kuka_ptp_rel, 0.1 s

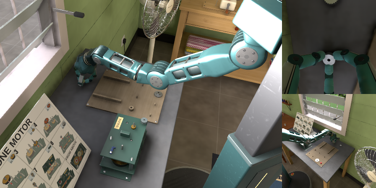R joints -41 43 52 -12 -44 -160, 582 419 11, 16 16 -97, -87 -43 -22, 18, tips 0 -18 151, 16 9 151, -15 8 151. Torso joints 611. Base. Camera -383 618 892, 63 -34 -70, -40 -91 9

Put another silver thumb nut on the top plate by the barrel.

PTP_REL {A1 0.04, A2 -0.25, A3 0.99, A4 0.26, A5 -0.76, A6 -0.29}
GRIP(3.7)
